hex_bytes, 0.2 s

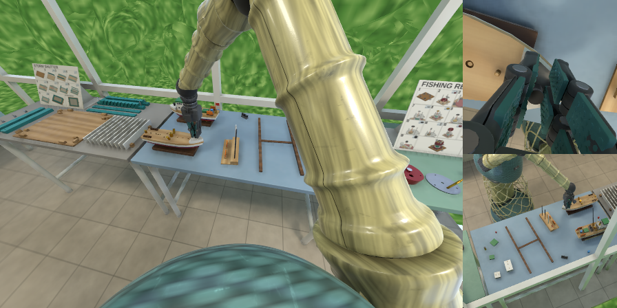R -183 485 643, 0 100 -1, 98 0 -21, 14. Base. Camera 1408, 0 71 71, 100 0 0

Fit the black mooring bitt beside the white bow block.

8008007F3808817800C87800800800
